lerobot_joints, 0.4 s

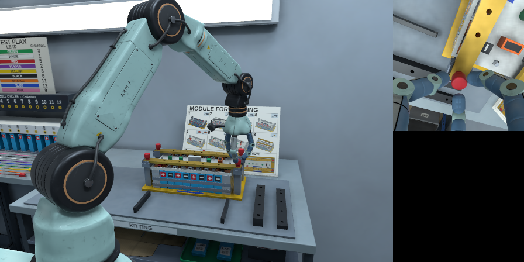R joints 30 28 90 6 53 -25, 466 -263 160, 4 0 -100, 99 -14 4, 27, tips 0 -22 146, 19 11 147, -18 11 146. Torso joints 272. Base. Camera -453 -362 526, 93 24 -28, 25 -97 -3
{"j1.pos": 29.6, "j2.pos": 28.1, "j3.pos": 90.5, "j4.pos": 6.1, "j5.pos": 52.6, "j6.pos": -25.0, "grip.pos": 19, "thumb_x.pos": 0.0, "thumb_y.pos": -21.8, "thumb_z.pos": 146.4, "index_x.pos": 18.7, "index_y.pos": 10.9, "index_z.pos": 146.7, "middle_x.pos": -18.5, "middle_y.pos": 11.0, "middle_z.pos": 146.5, "t1.pos": 271.8, "forward.pos": 0.0, "left.pos": 0.0, "turn_left.pos": 0.0}

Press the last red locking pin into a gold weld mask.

{"j1.pos": 33.8, "j2.pos": 16.4, "j3.pos": 98.2, "j4.pos": 6.6, "j5.pos": 56.9, "j6.pos": -29.0, "grip.pos": 42, "thumb_x.pos": 0.0, "thumb_y.pos": -38.1, "thumb_z.pos": 146.5, "index_x.pos": 32.8, "index_y.pos": 18.8, "index_z.pos": 146.6, "middle_x.pos": -33.1, "middle_y.pos": 18.9, "middle_z.pos": 146.5, "t1.pos": 271.8, "forward.pos": 0.0, "left.pos": 0.0, "turn_left.pos": 0.0}
